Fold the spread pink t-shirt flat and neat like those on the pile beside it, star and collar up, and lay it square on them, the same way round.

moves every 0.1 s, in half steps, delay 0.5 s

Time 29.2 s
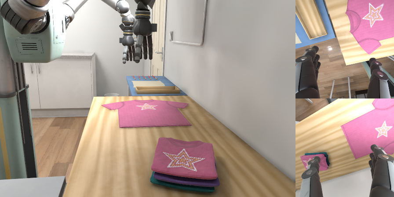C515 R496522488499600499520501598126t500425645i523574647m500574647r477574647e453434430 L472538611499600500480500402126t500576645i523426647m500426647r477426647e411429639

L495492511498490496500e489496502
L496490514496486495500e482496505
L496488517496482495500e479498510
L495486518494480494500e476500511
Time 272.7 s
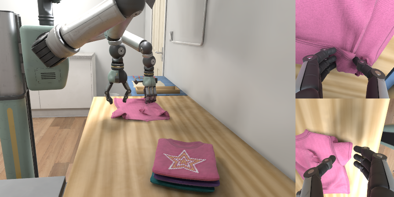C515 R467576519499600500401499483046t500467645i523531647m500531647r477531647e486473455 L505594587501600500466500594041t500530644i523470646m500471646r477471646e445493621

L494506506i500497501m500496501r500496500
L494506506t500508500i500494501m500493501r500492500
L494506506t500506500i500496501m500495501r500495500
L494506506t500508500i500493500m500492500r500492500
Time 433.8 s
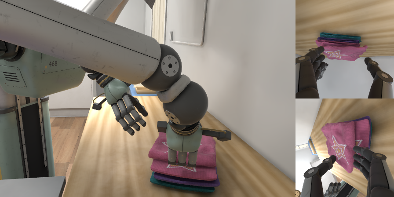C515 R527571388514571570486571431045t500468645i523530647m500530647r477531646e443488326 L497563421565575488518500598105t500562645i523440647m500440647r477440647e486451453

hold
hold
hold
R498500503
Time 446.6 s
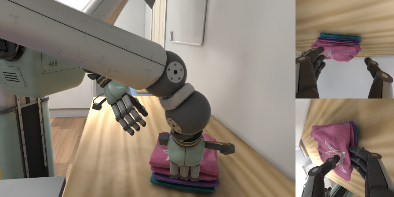C515 R527576381513577562485563424027t500477645i523521647m500522646r477522647e445487327 L497563421565575488518500598105t500562645i523440647m500440647r477440647e486451453

R497490491t500496500i500504500m500505500r500505500
R497488493t500498500i500501500m500502500r500501500
R501482498496500502500t500496500i500504500m500504500r500504500
R505474503491500503500t500498500i500502500m500501500r500501500
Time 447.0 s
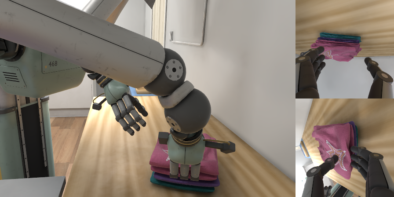C515 R527574379513577563485564425034t500473645i523525647m500525646r477525647e443487327 L497563421565575488518500598105t500562645i523440647m500440647r477440647e486451453

R507470507489500502500t500496500i500505500m500504500r500504500
R506470506489500502500t500499500i500501500m500501500r500501500
R506472506489500502500t500496500i500504500m500504500r500504500
R508470505489500502500t500498500i500501500m500501500r500501500
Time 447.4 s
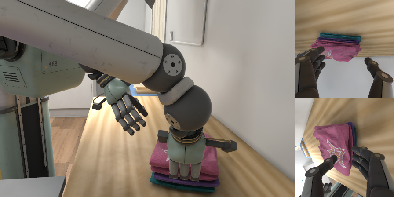C515 R527572377513578562485563424039t500471645i523527647m500528647r477528647e443485327 L497563421565575488518500598105t500562645i523440647m500440647r477440647e486451453

R507470507489500502500t500495500i500504500m500504500r500505500
R507470507489500502500t500498500i500501500m500501500r500501500
R506472506489500502500t500496500i500504500m500504500r500504500
R507472507487500501500t500499500i500501500m500502500r500501500
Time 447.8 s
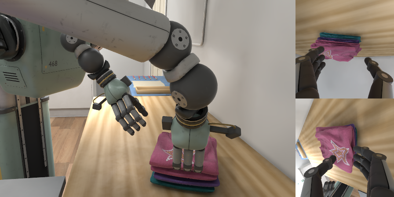C515 R528566378511583555483556419045t500468645i523531647m500531647r477531647e445479330 L497563421565575488518500598105t500562645i523440647m500440647r477440647e486451453

R510476518487500501500t500495500i500505500m500505500r500505500
R512480529486500500500t500498500i500501500m500501500r500501500
R513482535486500500500t500495500i500504500m500504500r500504500
R512480536485500502500t500498500i500501500m500501500r500501500
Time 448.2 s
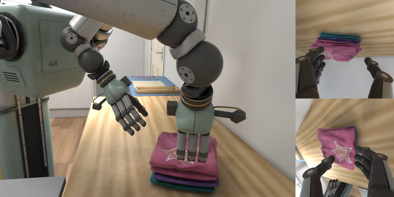C515 R530560378510587548482549415050t500465645i523533647m500533647r477533647e447473334 L497563421565575488518500598105t500562645i523440647m500440647r477440647e486451453

R512480536485502502500t500496500i500505500m500505500r500505500
R513480535486502500500t500499500i500502500m500502500r500502500
R513482535484500499500t500496500i500505500m500505500r500505500
R513482535483500501500t500498500i500501500m500501500r500501500
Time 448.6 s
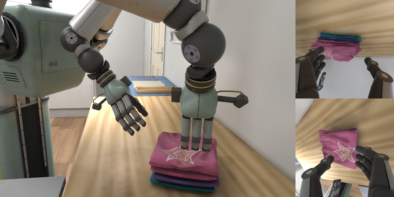C515 R533556383509592539482540410057t500462645i523536647m500536646r477536647e451467341 L497563421565575488518500598105t500562645i523440647m500440647r477440647e486451453

R513482535485500502500t500495500i500504500m500504500r500504500
R513482535486500500500t500498500i500501500m500501500r500501500
R512482534486500500500t500495500i500504500m500504500r500504500
R512482534486502500500t500498500i500501500m500501500r500501500
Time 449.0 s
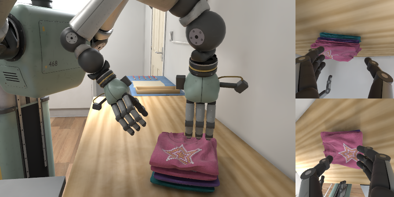C515 R536552390509596528481529406063t500459645i523540647m500540647r477540647e456462350 L497563421565575488518500598105t500562645i523440647m500440647r477440647e486451453

R511482535485502502500t500495500i500505500m500505500r500505500
R512484534485500502500t500493500i500507500m500507500r500507500
R508490521t500490500i500510500m500510500r500510500
Rt500489500i500511500m500511500r500511500
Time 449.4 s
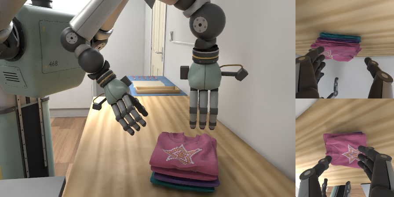C515 R540548396508598517481518404069t500456645i523543647m500543647r477543647e461458361 L497563421565575488518500598105t500562645i523440647m500440647r477440647e486451453

Rt500488500i500511500m500511500r500511500
Rt500488500i500511500m500511500r500511500
Ri500511500m500511500r500511500
Rt500492500
